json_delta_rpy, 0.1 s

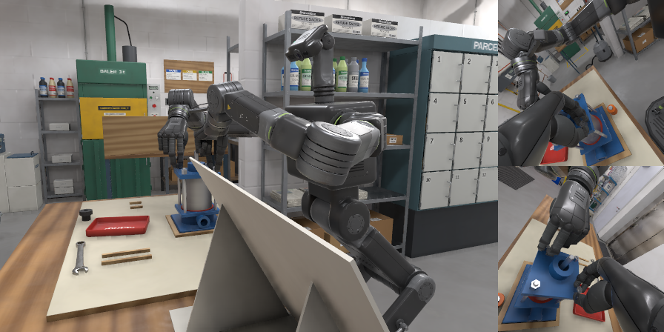R 478 -45 185, 4 9 -100, 38 92 10, 6, tips 15 36 124, 24 58 125, 6 57 125, -10 40 61, -21 39 55. L 392 46 186, 1 -10 -100, -6 99 -10, 5, tips 16 -37 124, 24 -56 125, 6 -59 125, -10 -40 61, -21 -40 54. Base. Camera 647 971 343, -35 -92 -16, -93 36 1

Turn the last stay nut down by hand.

{"right": {"position": {"x": -0.5, "y": 0.0, "z": -0.1}, "rotation": {"roll": 0.2, "pitch": 0.1, "yaw": -9.7}, "grip": 0.00}, "left": {"position": {"x": 0.3, "y": 0.4, "z": 0.8}, "rotation": {"roll": -0.1, "pitch": 0.2, "yaw": -9.8}, "grip": 0.00, "ring": {"ring_x": 0.1, "ring_y": -1.0, "ring_z": -1.4}, "little": {"little_x": 0.1, "little_y": 0.2, "little_z": -1.4}}}
